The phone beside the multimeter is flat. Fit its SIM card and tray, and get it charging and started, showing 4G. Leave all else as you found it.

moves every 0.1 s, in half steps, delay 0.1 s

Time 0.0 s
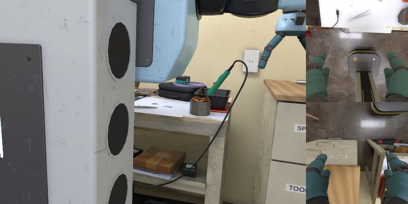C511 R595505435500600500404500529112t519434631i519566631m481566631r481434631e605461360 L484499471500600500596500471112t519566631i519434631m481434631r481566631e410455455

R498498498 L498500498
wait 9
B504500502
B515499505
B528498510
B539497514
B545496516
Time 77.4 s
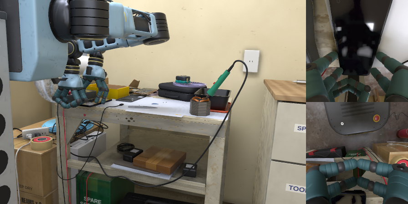C511 R428555488497600492407500537000t519494609i519507609m481506608r481493609e502481478 L442548509492597476594500466073t519544631i519455630m481462631r481537631e371484516

L498484498t500499500i500501500m500495500r500506500
hold
hold
hold
L502490514500502500500t500494500i500507500m500507500r500493500
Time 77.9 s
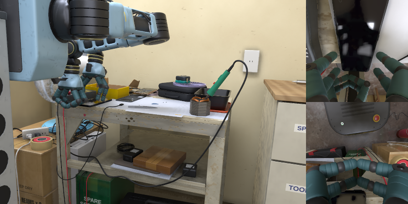C511 R428555488497600492407500537000t519494609i519507609m481506608r481493609e502481478 L442546509491597476594500466073t519544631i519455630m481457631r481543631e371483516

L507482529502506500500t500488500i500513500m500513500r500487500
L513476542504508497500t500488500i500513500
L516478548t500488500i500513500m500512500r500488500
L518484552506504497500t500489500i500512500m500511500r500489500
L521490553t500496500i500506500m500506500r500494500
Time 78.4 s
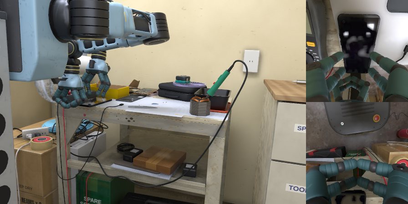C511 R428555488497600492407500537000t519494609i519507609m481506608r481493609e502481478 L444542517491597477593500463045t519530631i519469631m481470631r481530631e374482515

L521494555506502497500t500486496i500521495m500521494r500479494
L521498555506500497500t500497500i500503500m500504500r500497500
L523502555508500497500t500486496i500519494m500519494r500481494
L520506551t500503501i500495502m500494502r500507502
L514518536506500499500t500504501m500493502
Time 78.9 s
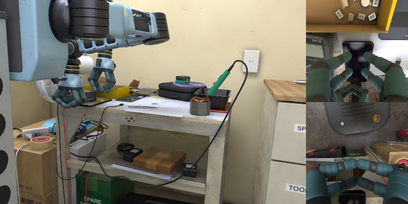C511 R428555488497600492407500537000t519494609i519507609m481506608r481493609e502481478 L449541529492598480593499462015t519517629i519485628m481487628r481514628e381481512

L507528521
L504526510r500505502
Lr500502501
hold
hold
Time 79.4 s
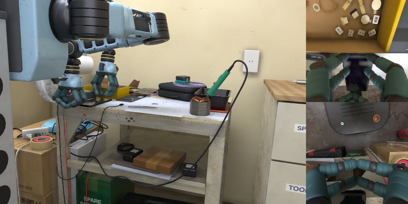C511 R428555488497600492407500537000t519494609i519507609m481506608r481493609e502481478 L451546533493598482593500462029t519523631i519478631m481477631r481523631e387484508

hold
R499502504500502500500 L497506496
R500504510 L499514496
R502504514 L500518498
R504504514 L500518498
R504502512 L498516498
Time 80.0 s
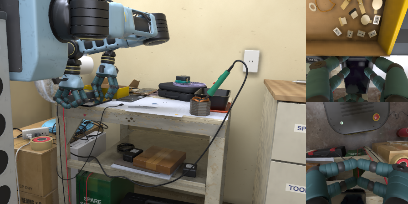C511 R428556490497600492408500538000t519494609i519507609m481506608r481493609e502482478 L451548533493598482593500462029t519523631i519478631m481477631r481523631e387485508

R504502512 L498514498
R504502512 L497514496
R504500512 L497514496
R504500510 L497514494
R504500510 L495514493t500500501i500499501m500500501
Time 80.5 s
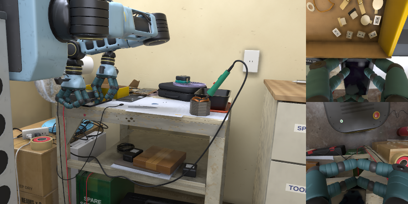C511 R429556492497600492408500538000t519494609i519507609m481507608r481493609e502482478 L451549533493598482593500462029t519523631i519478631m481477630r481523630e388485507

R504500510 L494514491
R504500512 Lr500501501
R504498512 L494514491i500498501
R504498512 L494514489m500498502
R504500514 L494514487r500501502
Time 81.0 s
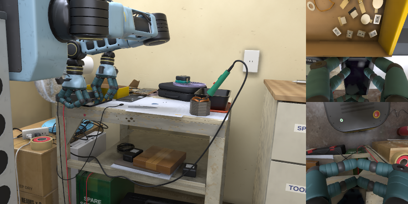C511 R430556493497600492408500538000t519494609i519507609m481507609r481493609e503482478 L451549532493598483592500462029t519523631i519478631m481478630r481523631e387485508

R505500515 Li500497501m500497502
Lt499500500
hold
Li500497500m500496501r500502501
hold
Lm500495501r500503501
Lt499501500
Li500497501m500495502
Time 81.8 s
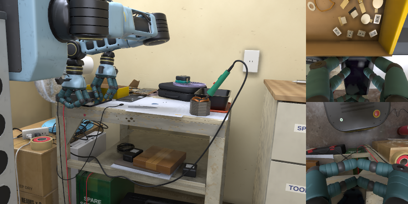C511 R430556493497600493408500538000t519494609i519507609m481507609r481493609e502482478 L451548532494598483592500462029t519523631i519477631m481478631r481522631e386485509

hold
Lr500504502
R504500510 L496514490i500496501m500494502
R501498504 L499512494
R500498498 L499510496
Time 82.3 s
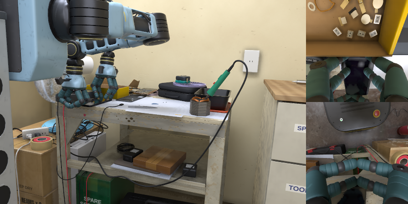C511 R430556493497600493408500538000t519494609i519507609m481507609r481493609e502482478 L451548532493598483592500461029t519523631i519477631m481478631r481522631e386485508

R497496492e500496500 L500510498m500493502r500505502
R493494483e502494500 L500510500t499502500
R492490475e498490502
R491488469 Lr500506502
R492490473 Lr500506501
